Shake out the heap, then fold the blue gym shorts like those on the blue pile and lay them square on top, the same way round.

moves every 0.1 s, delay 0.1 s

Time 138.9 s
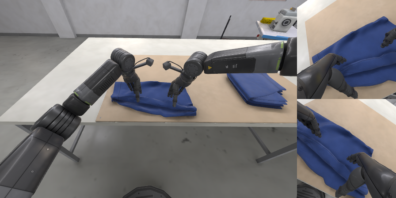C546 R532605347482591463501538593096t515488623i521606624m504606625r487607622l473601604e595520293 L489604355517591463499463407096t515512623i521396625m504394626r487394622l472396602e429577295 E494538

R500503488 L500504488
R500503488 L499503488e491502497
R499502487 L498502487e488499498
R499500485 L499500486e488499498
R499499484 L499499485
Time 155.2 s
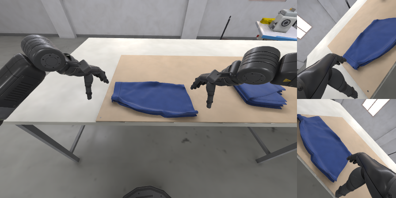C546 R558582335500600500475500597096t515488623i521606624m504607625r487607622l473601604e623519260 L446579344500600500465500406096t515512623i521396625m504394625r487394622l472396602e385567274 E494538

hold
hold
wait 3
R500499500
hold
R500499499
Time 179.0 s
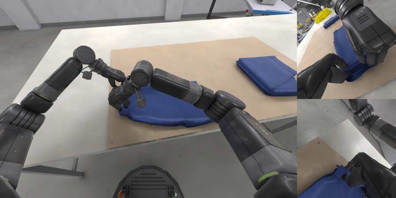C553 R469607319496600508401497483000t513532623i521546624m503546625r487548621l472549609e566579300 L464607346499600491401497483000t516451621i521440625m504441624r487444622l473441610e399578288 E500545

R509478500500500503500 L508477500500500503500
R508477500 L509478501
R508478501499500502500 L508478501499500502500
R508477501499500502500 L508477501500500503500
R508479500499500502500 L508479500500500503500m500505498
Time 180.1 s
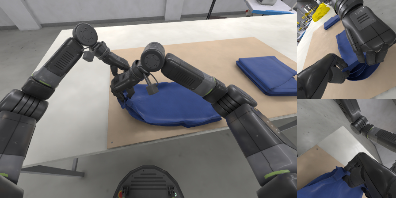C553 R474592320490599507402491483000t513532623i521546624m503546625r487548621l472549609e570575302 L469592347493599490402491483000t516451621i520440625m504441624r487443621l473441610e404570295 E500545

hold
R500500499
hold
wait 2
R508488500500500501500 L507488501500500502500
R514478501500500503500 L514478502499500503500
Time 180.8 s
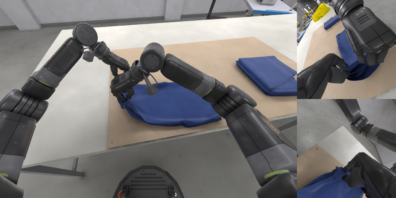C553 R475591320490599507402491483000t513532623i521546624m503546625r487548621l472549609e571574301 L469591347492599490402491483000t516451621i520440625m504441624r487443621l473441610e405569295 E500545

R518472502500500504500 L518472503499500504500
R518474501499500504500 L518474502500500504500
R517473502499500504500e514490500 L517473502500500504500
R516474502499500504500 L516474502499500504500e519477512
R518475502499500505500 L518475503499500504500
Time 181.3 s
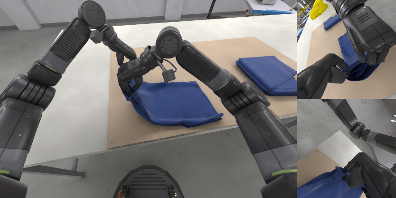C553 R483577321482598506403484484000t513532623i521546624m503546625r487548621l472549609e578569301 L478577349485598488403484484000t516451621i520440625m504441624r487443621l473441610e414559302 E500545

R521478502499500506500 L521478504500500504500
R522480503499500506500 L523480504500500504500
R522480503499500506500 L522480504500500504500
R522479503498500506500 L522479503500500504500
R520481502499499505500 L519481503500500504500e524476504
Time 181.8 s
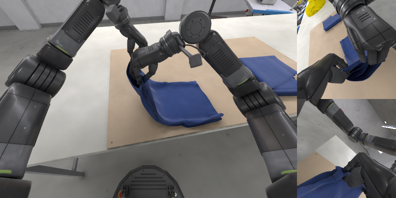C553 R494566323471596504405472484000t513532623i521546624m503546625r487548621l472549609e586569298 L489566351478597487404476484000t516451621i520440625m504441624r487443621l473441610e428548307 E500545

R512488501499500503500 L512487502
R504495500 L504494500
R499499499500500500500
hold
hold
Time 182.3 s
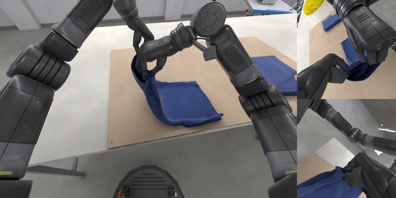C553 R497563323469595504406469484000t513533623i521546624m503546625r487548621l472549609e588569297 L492563352476596488405474484000t516451621i521440625m504441624r487443621l473441610e432544307 E500545

hold
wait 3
B501495500
B503486500
B505474501
B507462501
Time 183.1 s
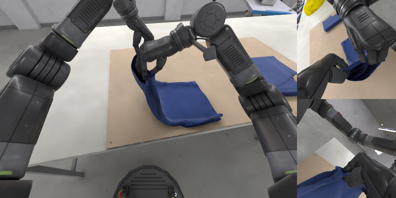C553 R497563323469595504406470484000t513533623i521546624m503546625r487548621l472549609e592569298 L492563352477596488405475484000t516451621i521440625m504442624r487443621l473441610e435544308 E500545

B508452501
B510445501
B511440501
B511438501
B511437501
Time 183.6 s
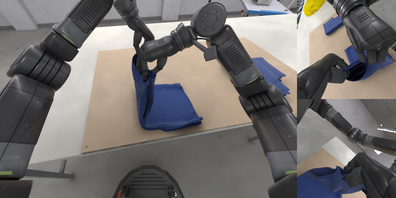C553 R497563323469595504406470484000t513533623i521546624m503546625r487548621l472549609e592569298 L492563352476596488405474484000t516451621i521440625m504442624r487443621l473441610e435544308 E500545

B511439501
B511444501
B509450501
B507461501
B505471501
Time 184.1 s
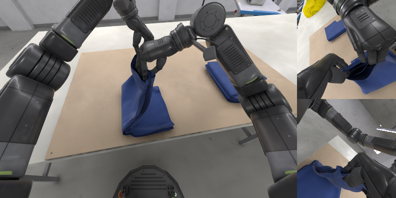C553 R496563323468595504406469484000t513533623i521546624m503546625r487548621l472549609e589569297 L491563352476596488405474484000t516451621i521440625m504442624r487443621l473441610e432544307 E500545

B503483500
hold
hold
hold
hold
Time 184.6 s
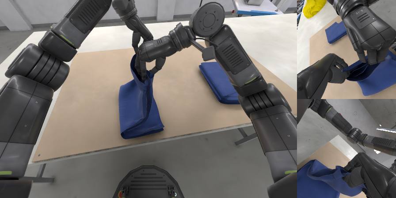C553 R496563323469595504406470484000t513533623i521546624m503546625r487548621l472549609e588569297 L491563352476596488405474484000t516451621i521440625m504442624r487443621l473441610e431544307 E500545

hold
hold
hold
hold
hold
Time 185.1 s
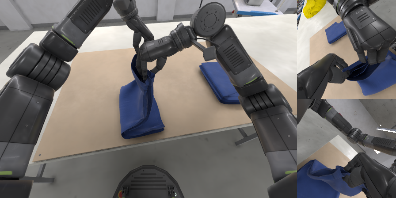C553 R497563323469595504406469484000t513533623i521546624m503546625r487548621l472549609e588569297 L492563352476596488405474484000t516451621i521440625m504442624r487443621l473441610e431544307 E500545

hold
hold
hold
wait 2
R506509500499500503500 L506509500500500503500e506498501
R513518501499500507500 L512519501499500505500e513498502
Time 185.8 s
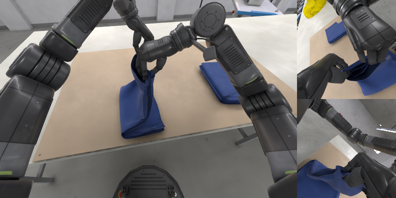C553 R498564324467594503407468484000t513533623i521546624m503546625r487548621l472549609e590570296 L493564352475596488405473484000t516451621i521440625m504442624r487443621l473441610e432543307 E500545

R517524502498500508500 L517523502499500506500e517499502
R517522502498501508500 L517522502499500506500
R516523502498501508500 L515522501499501507500
R515523502499500508500 L514523501499501507500
R515523502499500508500 L514523502499500506500
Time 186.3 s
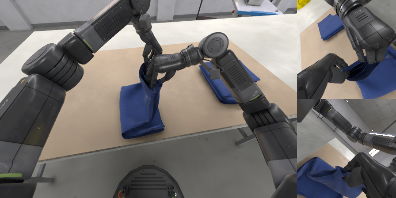C553 R506577325453588501412454486000t513533623i521546624m503546625r487548621l472549609e597584286 L500577353463592486409461485000t516451621i521440625m504442624r487443621l473441610e442544308 E500545

R514522502499500508500 L514523502499500506500
R512521502499500507500 L512521501499500506500e524501499
R509520501499500506500 L509519500500500505500e518498499
R507519500499500505500 L506518500500500505500e517497499
R506519500499500505500 L506519500500500505500e519499498
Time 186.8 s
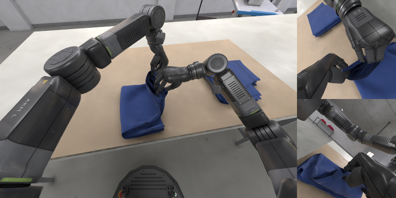C553 R511589326442582500419443487000t513533623i521546624m503546625r487548621l472549609e600594276 L506589354454587484414451486000t516451621i521440625m504442624r487443621l473441610e453545307 E500545

R507520501499500506500 L507519501499500505500e524502496
R507519501499500506500 L507518501499500504500
R507519500498500505500 L507519500499500505500
R506518500499500505500 L506518500500500505500
R503511500 L504511499
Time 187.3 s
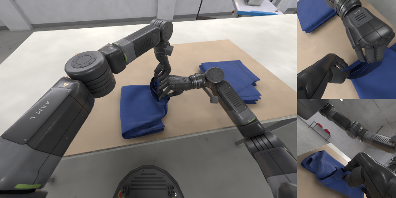C553 R515599327434575498426434488000t513533623i521546624m503546625r487548621l472549609e599601270 L510599355446582482419443487000t516451621i521440625m504442624r487443621l473441610e466548305 E500545

R500503499500500501500
R499498499
L498498499500500500500
hold
hold
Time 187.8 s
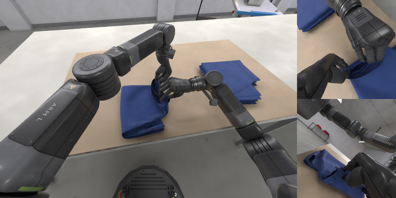C553 R515600327433574498426433488000t513533623i521546624m503546625r487548621l472549609e599601269 L510600355445582482419443487000t516451621i521440625m504442624r487443621l473441610e467548304 E500545

hold
hold
R498499499 L497499498
R497498499 L497499498
L497499498
hold
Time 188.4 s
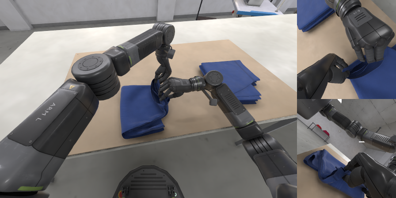C553 R515600327433574498426433488000t513533623i521546624m503546625r487548621l472549609e599601270 L510600355445582482419443487000t516451621i521440625m504442624r487443621l473441610e466548305 E500545

hold
hold
R490486497501500497500 L490486497500500498500
R480472496501500494500 L480472495501500495500
R474465495501500493500r500499500 L474465495501500494500
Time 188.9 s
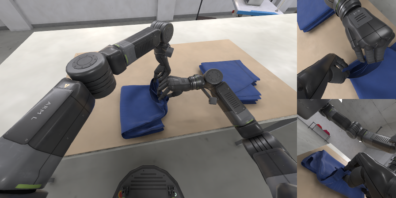C553 R511595326436577498424436488000t513533623i521546624m503546625r487548621l472549609e598599273 L506595354447583483417445487000t516451621i521440625m504442624r487443621l473441610e457547307 E500545

R474467494501500493500e495480523 L474466495501500494500
R477467494502500493500 L477467495501500494500
R478466495502500493500 L477466495501500494500e467486499
R476466495501500493500 L477467494500500494500
R475468494501501494500 L475468495501500494500
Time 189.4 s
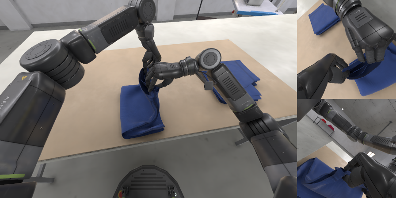C553 R499578324447585500416447486000t513533623i521546624m503546625r487547621l472549609e594587286 L494578352457589485412455486000t516451621i521440625m504442624r487443621l473441610e438540307 E500545

R472473494501500494500 L472473494501500494500
R468477493501500493500 L468477493501500494500
R466480493502500493500 L466481493500500494500
R466480493502500493500 L466481493500500494500
R467481493501500493500 L467481493501500495500e470496490
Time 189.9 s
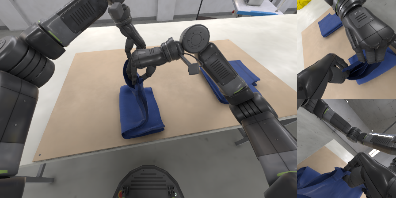C553 R484566322458591502410459485000t513533623i521546624m503546625r487547621l472549609e582575298 L479566350467593486407465486000t516451621i521440625m504442624r487443621l473441610e421539304 E500545

R468481493501500493500 L467481493501499495500e471495489
R468481493502500494500 L468481493501500494500
R467482493502501494500 L468483493501500494500
R467490493501501494500 L467491494501500495500
R468499493501500495500 L467499493500500496500
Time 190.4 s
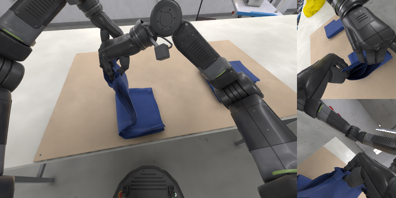C553 R466559319470595504406470485000t513533623i521546624m503546625r487547621l472549609e566562305 L462559347477597488404476485000t516451621i521440625m504442624r487443621l473441610e405539298 E500545

R468503493501500496500 L468504493500500497500
R468503493501500496500 L468503493500500497500
R468503493501500496500e471486502 L468503493500500497500
R473503493501500496500e478482502 L473503494501500497500e480505486
R496501497501500499500e501486501 L496502498e494500496
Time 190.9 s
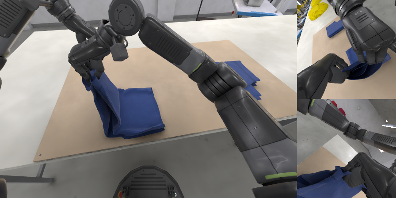C553 R450561316478597505404479484000t513533623i521546624m503546625r487547621l472549609e551554307 L445561344483598489403482484000t516451621i521440625m504442624r487443621l473441610e393543290 E500545

R521499502500500502500e523500500 L521498502500500501500
R537497506500500504500e533508499 L536496505499500503500
R538498506499500504500 L538498506499500504500
R534497505499500504500 L534498505500500504500
R531498504499500504500 L531498504500500503500
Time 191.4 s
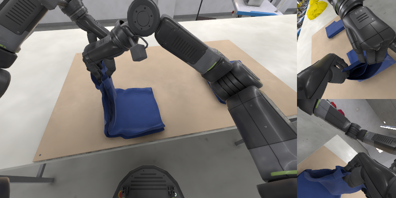C553 R464561318472596504405473485000t513533623i521546624m503546625r487547621l472549609e565557306 L459561346479597488404477485000t516451621i521440625m504442624r487443621l473441610e402540297 E500545

R531500503499500504500e525518494 L530500504500500503500
R531503504499500505500 L531502504500500504500
R530504504499500505500 L530503504499500505500
R530504504499500505500 L530503504499500505500
R529504504499500505500 L529504504500500505500e528493509
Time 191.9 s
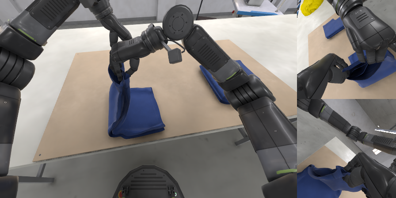C553 R479562321464593503408464485000t513533623i521546624m503546625r487547621l472549609e579567301 L474562349472595486406470485000t516451621i521440625m504442624r487443621l473441610e416538303 E500545

R527504504499500505500 L527504503500500504500e527493508
R517501502 L517502502500500503500
R506500500500500501500 L506500500
hold
hold
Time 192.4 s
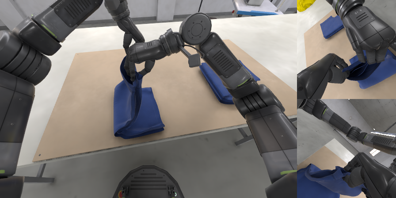C553 R487564322459591502410460486000t513533623i521546624m503546625r487547621l472549609e585571298 L482564350467593486407465485000t516451621i521440625m504442624r487443621l473441610e424536305 E500545

hold
hold
hold
hold
hold
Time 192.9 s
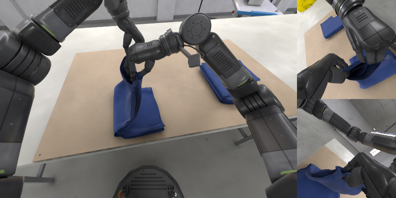C553 R486564322459591502410460486000t513533623i521546624m503546625r487547621l472549609e585571298 L482564350467594486407466485000t516451621i521440625m504442624r487443621l473441610e424536305 E500545

hold
hold
hold
R506499500500500502500 L505499500500500502500
R512501502500500504500 L511501502499500504500
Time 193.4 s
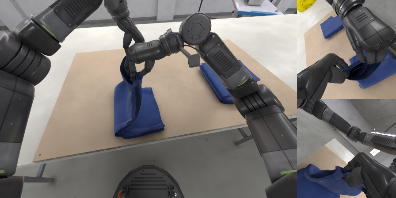C553 R487564322458591502410459486000t513533623i521546624m503546625r487547621l472549609e586571298 L482564350467593486408465485000t516451621i521440625m504442624r487443621l473441610e425536305 E500545

R517509503499500505500 L516509502499500504500
R517517502499500506500 L516518502500500504500
R516522502499500506500 L515522502500500504500
R515522501499500505500 L515521501500500503500
R515522501499500505500 L515522501500500503500
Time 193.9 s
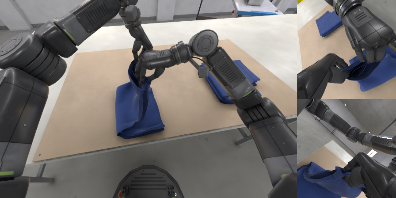C553 R495572324449586501414450486000t513533623i521546624m503546625r487547621l472549609e593582290 L490572352460590485410458486000t516451621i521440625m504442624r487443621l473441610e433538307 E500545

R515522501499500505500 L515523501499500503500
R515522501499500505500 L515521502499500503500
R515522502499500505500 L514522501500500503500
R514521502499500504500 L513520501500500503500
R512519501499500503500 L512519501500500502500
